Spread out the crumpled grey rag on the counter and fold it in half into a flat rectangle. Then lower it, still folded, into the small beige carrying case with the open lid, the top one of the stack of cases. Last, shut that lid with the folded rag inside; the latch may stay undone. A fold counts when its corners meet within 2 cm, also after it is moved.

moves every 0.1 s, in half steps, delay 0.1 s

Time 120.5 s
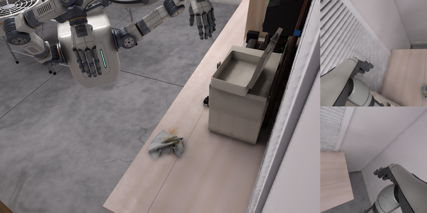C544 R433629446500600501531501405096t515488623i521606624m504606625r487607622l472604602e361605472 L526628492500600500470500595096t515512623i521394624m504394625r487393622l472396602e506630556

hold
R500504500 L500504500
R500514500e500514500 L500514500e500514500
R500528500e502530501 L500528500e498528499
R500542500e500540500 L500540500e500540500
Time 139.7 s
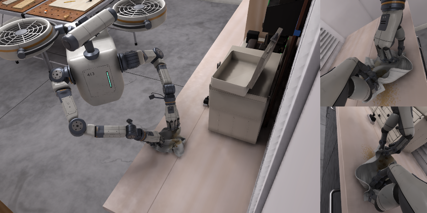C544 R468798487507600503591492540011t517540620i521563623m504569624r488570622l472571609e381730463 L490785505500600493494507600000t516454621i521440625m503442625r488446622l472445609e474722595

Rt499484504i500508502m500502501r500502500
R495512497t499488504i500505502r500497500l501498500
Rt499494503i500500501m500500501r500495500l501494500
R493516496t500500501i500496499m500498500
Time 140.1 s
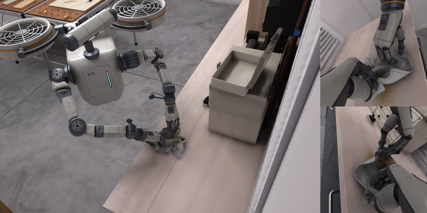C544 R468797487508600503591492540019t516536622i521569625m504571625r488568622l473570609e381730463 L490786505500600493494507600000t516454621i521440625m503442625r488446622l472445609e474722595

R493516496t500504499i500493498m500496499r500497500
Rt500505499i500493499m500496499r500498500l500498500
Rt501513496i500491498m500495499
Rt502518493i500489497m500494498r500499500
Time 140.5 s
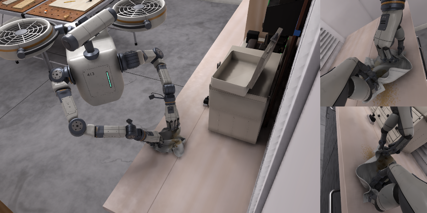C544 R468798487508600503591492540006t516542620i521562624m504566624r488564622l473566609e381730464 L491786505500600493494507600000t516454621i521440625m503442625r488446622l472445609e474722595

Rt502518492i500488496m500493498r500498500l500498500
Rt502515493i499488497m500494499r500497500l500497500
Rt502515492i499487496m500496499r500497500
Rt502516492i499486496m500496499r500497500l500497500
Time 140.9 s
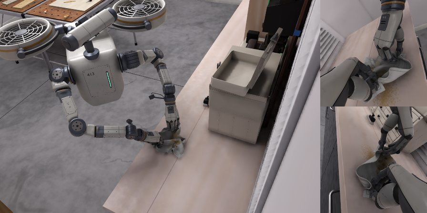C544 R468798487508600504591491540000t517547619i521560624m504560623r488562622l473564609e381730464 L490785505500600493494507600000t516454621i521440625m503442625r488446622l472445609e474722595

Rt502517491i500486495m500496499r500497500l500497500
Ri500485495
Rt502518491m500496499r500498500l500498500
Ri499484495r500498500
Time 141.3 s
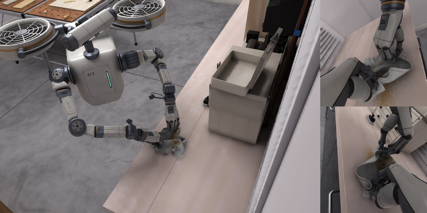C544 R469798487508600504591491540000t517548620i522560624m504557623r488558622l473560609e380730463 L490786505500600493494507600000t516454621i521440625m503442625r488446622l472445609e474722595

Rl500499500
R494516499t502519490i498483494m501496499r500498500l500499500
Rl500498500
R492514497
R493502496r500499500
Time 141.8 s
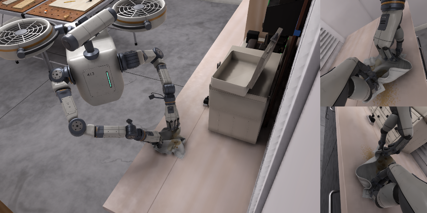C544 R468797487508600504591491540000t516548620i520560625m504557623r488556622l472558609e380730463 L490785505501600493494507600000t516454621i521440625m503442625r488446622l472445609e474722595

R495486497t503520490i500482494m500496499
R497462498
R500448500t502520489i499482493m500495498r500499500l500499500
R500452500t502521489i498481492m500495498r500498500l500498500
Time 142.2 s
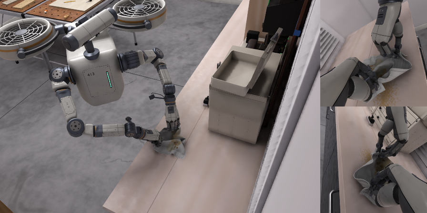C544 R467791487507600503591493540000t517549620i522560625m504556623r488555622l472557609e379727461 L490785505500600493494507600000t516454621i521440625m503442625r488446622l472445609e474722595

R501462498
R501480498
R500494500m501495498
Ri498480492
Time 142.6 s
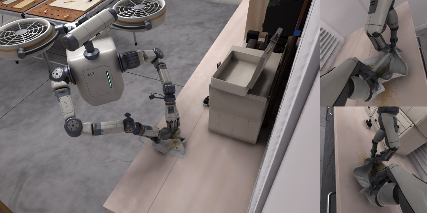C544 R468786486506600503591493540000t517549621i522560626m504556623r488554622l472556609e379725459 L491786505500600493494507600000t516454621i521440625m503442625r488446622l472445609e474722595

Rm500494498
hold
Rt503521488r500499500l500499500
Ri500479492
Rm501494497
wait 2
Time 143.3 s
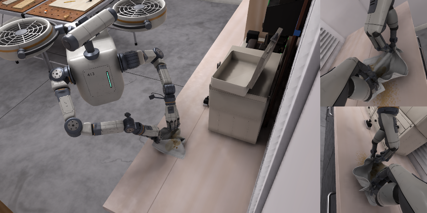C544 R468785487506600503591493540000t517550620i521560626m504555624r488553622l472555609e379725459 L491786505500600493494507600000t516454621i521440625m503442625r488446622l472445609e474722595

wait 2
R485486483500508500500 L492484483503504499500e502516489
R468468464500516500500 L483468463507510500500e511532474
R457452445500522500500 L476452447510514499500e537530457
R448444437500526500500 L472444440512518500500
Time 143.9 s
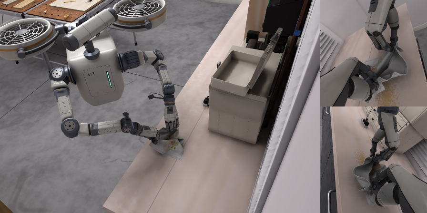C544 R463781481507600502594493533000t517550620i521560626m504554623r488553622l472555609e371722455 L488781500500600496499504600000t516454621i521440625m503442625r488446622l472445609e477726589

R444440432500528500500 L470440434513518499500
R445442433500528500500e429464477 L469442436513518499500
R449446438500526500500e438462482 L472446443512516500500
R454450445500524500500 L475448446509516501500
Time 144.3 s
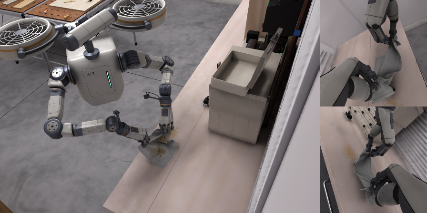C544 R452770468507600501599493515000t517550620i521560626m504554623r488553622l472555609e359716451 L482770488502600505511495599000t516454621i521440625m503442625r488446622l472445609e491727576

R457446456502524501500 L475446456510514499500
R459442472501522503500 L477442473513510499500e548466424
R458436483500522504500 L476434485515508498500
R463426503501522506500 L476424504518506497500
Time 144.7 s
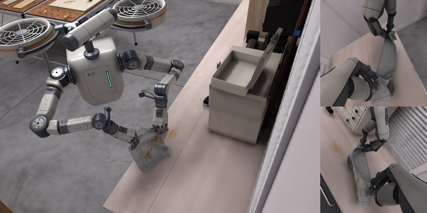C544 R441756458507600500600493495000t518550620i522561626m504553623r488553622l472555609e345708449 L476756479504599515521484596000t516454621i521439625m503442625r488446622l472445609e506720553

R464414520502522508500i498478491 L476412523521504497500
R471420531502520508500t502520489r500499500 L478418531521502497500e517468440
R477438528500516507500 L484436530518500495500e517458454
R487464518 L493462519511500497500e510466473
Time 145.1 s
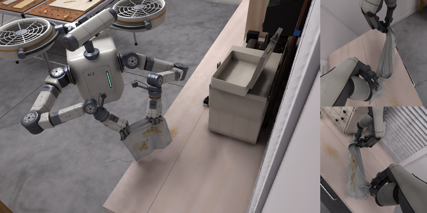C544 R435740462503600500598497481000t516551620i520561626m504551622r488553622l472555609e344701448 L471740484507596528522471593000t516454621i521439625m503442625r488446622l472445609e509715543

R494488506501502503500l500499500 L499486506
L500498500502500501500
hold
hold
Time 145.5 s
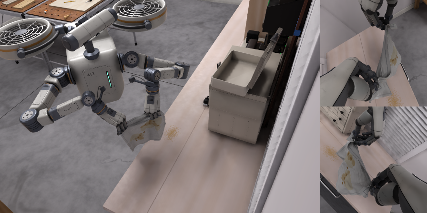C544 R433736464500600500597500477000t516552620i519562626m504551622r488552622l472554609e344697448 L471735487508594533522466591000t516454621i521439625m503442625r488446622l472445609e510711540

hold
hold
hold
hold
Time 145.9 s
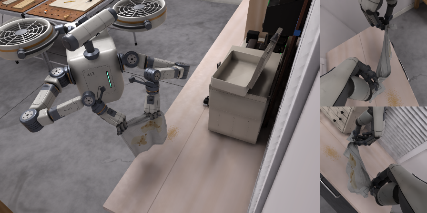C544 R433736464500600500597500477000t516552620i519562626m504551622r488552622l472554609e344697448 L471735487508594533522466591000t516454621i521439625m503442625r488446622l472445609e510711539

hold
hold
hold
hold
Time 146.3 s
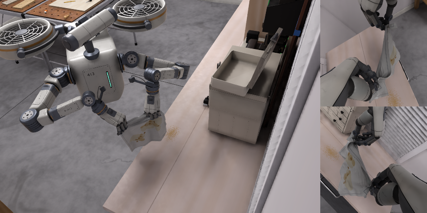C544 R433736464500600500597500477000t516552619i519562626m504551622r488552622l472554609e344698448 L470735487508594533522466591000t516454621i521439625m503442625r488446622l472445609e510711539

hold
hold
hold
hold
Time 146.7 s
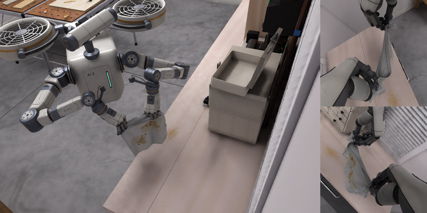C544 R433736464500600500597500477000t516553619i519562627m504551622r488552622l472554609e344698448 L470735487508594533522466591000t516454621i521439625m503442625r488446622l472445609e510711539

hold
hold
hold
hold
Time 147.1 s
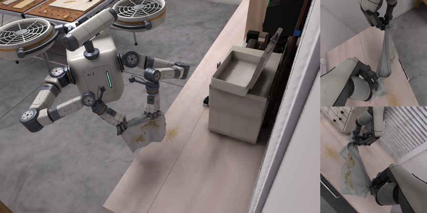C544 R433736464500600500597500477000t517553619i519562627m504551622r488552622l472554609e344698448 L470735487508594533522466591000t516454621i521439625m503442625r488446622l472445609e510711539

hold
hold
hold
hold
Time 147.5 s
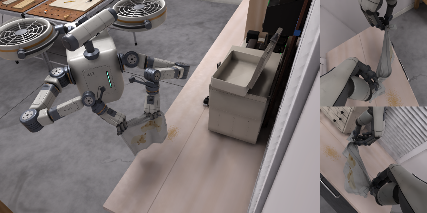C544 R433736464500600500597500477000t517553619i519562627m504551621r488552622l472554609e344698448 L470735487508594533522466591000t516454621i521439625m503442625r488446622l472445609e510711539

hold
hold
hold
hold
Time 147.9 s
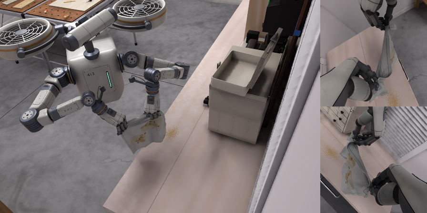C544 R433736464500600500597500477000t517553619i519562627m504550621r488552622l472554609e344698448 L470735487508594533522466591000t516454621i521439625m503442625r488446622l472445609e510711539

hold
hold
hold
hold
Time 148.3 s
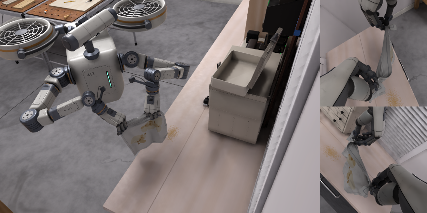C544 R433736464500600500597500477000t517553619i519562627m504550621r488552622l472554609e344698448 L470735487508594533522466591000t516454621i521439625m503442625r488446622l472445609e510711539

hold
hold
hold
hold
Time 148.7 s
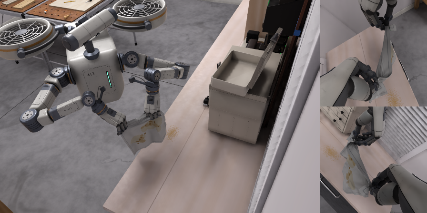C544 R433736464500600500597500477000t517553619i519562627m504550621r488552622l472554609e344698448 L471735487508594533522466591000t516454621i521439625m503442625r488446622l472445609e510711539

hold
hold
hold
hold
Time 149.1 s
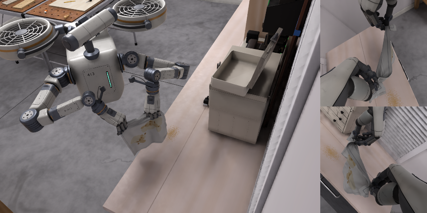C544 R433736464500600500597500477000t517553619i519562627m504550621r488552622l472554609e344698448 L471735487508594533522466591000t516454621i521439625m503442625r488446622l472445609e510711539

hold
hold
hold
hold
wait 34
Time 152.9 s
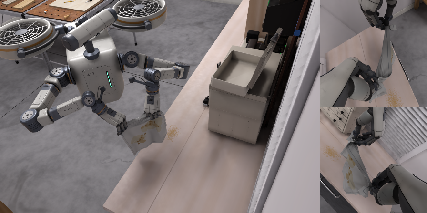C544 R433736464500600500597500477000t517553619i519562627m504550621r488552622l472554609e344698448 L470735487508594533522466591000t516454621i521440625m503442625r488446622l472445609e510711539

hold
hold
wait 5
R500522500500502500500 L500522500
R502544497500504500500 L502546497
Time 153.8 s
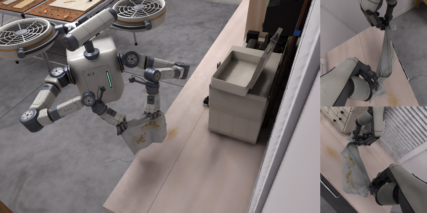C544 R433736464500600500597500477000t517553619i519562627m504550621r488552622l472554609e344698448 L470735487508594533522466591000t516454621i521440625m503442625r488446622l472445609e510711539

R513556480499508497500 L513556480493498500500
R526556459497512493500 L526556462485496502500
R535544444498512492500 L538542446481496504500
R540532433496512491500 L545532436476496504500
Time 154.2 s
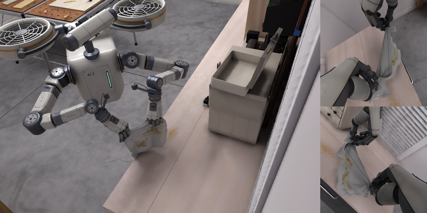C544 R437748458503600499595497470000t517553619i518562627m504550621r488552622l472554609e346706449 L474748481506596527521472594000t516454621i521439625m503442625r488446622l472445609e510713546

R540536433495512490500e518518502 L543536435477494502500
R539546435494512487500 L542546437482492503500
R537552441494512487500 L539552442485492502500
R536556442493512489500 L539556442486492500500
